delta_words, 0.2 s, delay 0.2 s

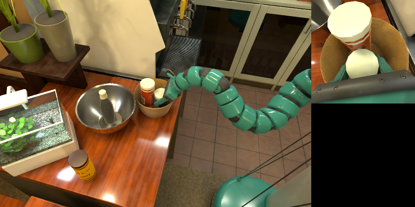R 20 753 667, -60 79 15, 25 0 97, 67. Camera 824, 0 77 64, 100 0 0

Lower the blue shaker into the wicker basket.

R down 1 near 1 tipaway 0 open 17
